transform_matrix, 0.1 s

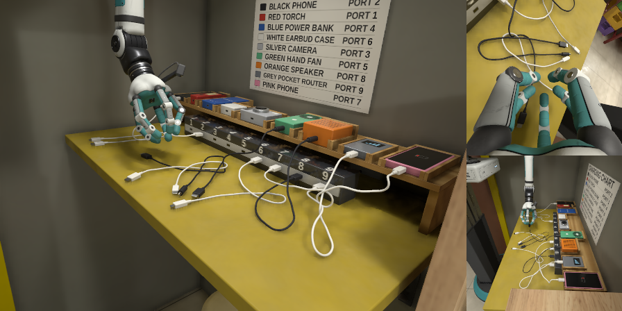R 383 -23 85, 2 -66 -75, -95 22 -22, 33, tips 0 -24 146, 23 -7 146, 14 20 147, -15 20 146, -23 -8 147. Base. Camera 27 -681 300, 62 71 -34, 77 -64 5
matrix: -0.314 -0.949 0.018 0.383 -0.713 0.224 -0.664 -0.023 0.626 -0.221 -0.747 0.085; gripper: 0.033; thumb: 0.000 -0.024 0.146; index: 0.023 -0.007 0.146; middle: 0.014 0.020 0.147; ring: -0.015 0.020 0.146; little: -0.023 -0.008 0.147
base: 0.000 0.000 0.000

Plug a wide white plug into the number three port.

matrix: -0.422 -0.901 -0.099 0.373 -0.655 0.379 -0.654 -0.028 0.627 -0.211 -0.750 0.084; index: 0.022 -0.007 0.146; middle: 0.015 0.019 0.147; little: -0.024 -0.008 0.147
